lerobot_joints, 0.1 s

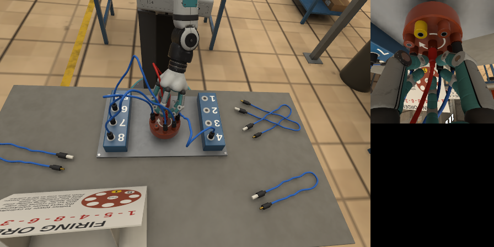R joints -12 33 121 -105 17 96, 627 52 943, 54 -18 -82, 82 34 46, 31, tips 0 -24 146, 23 -7 146, 14 19 146, -14 19 146, -22 -7 147. Torso joints 755. Base. Camera 1055 63 1537, -54 9 -84, -2 99 12
{"j1.pos": -12.5, "j2.pos": 33.2, "j3.pos": 120.5, "j4.pos": -104.7, "j5.pos": 17.3, "j6.pos": 96.1, "grip.pos": 20, "thumb_x.pos": 0.0, "thumb_y.pos": -23.9, "thumb_z.pos": 146.5, "index_x.pos": 22.6, "index_y.pos": -7.4, "index_z.pos": 146.4, "middle_x.pos": 13.8, "middle_y.pos": 19.1, "middle_z.pos": 146.4, "ring_x.pos": -13.7, "ring_y.pos": 19.1, "ring_z.pos": 146.2, "little_x.pos": -22.2, "little_y.pos": -7.4, "little_z.pos": 146.6, "t1.pos": 755.0, "forward.pos": 0.0, "left.pos": 0.0, "turn_left.pos": 0.0}

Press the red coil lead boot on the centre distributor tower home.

{"j1.pos": -13.3, "j2.pos": 31.9, "j3.pos": 121.1, "j4.pos": -101.4, "j5.pos": 17.9, "j6.pos": 93.5, "grip.pos": 21, "thumb_x.pos": 0.0, "thumb_y.pos": -24.0, "thumb_z.pos": 146.1, "index_x.pos": 23.0, "index_y.pos": -7.9, "index_z.pos": 146.0, "middle_x.pos": 14.3, "middle_y.pos": 20.2, "middle_z.pos": 146.8, "ring_x.pos": -13.8, "ring_y.pos": 19.2, "ring_z.pos": 146.2, "little_x.pos": -22.4, "little_y.pos": -7.8, "little_z.pos": 147.2, "t1.pos": 755.1, "forward.pos": -0.1, "left.pos": -0.1, "turn_left.pos": 0.0}
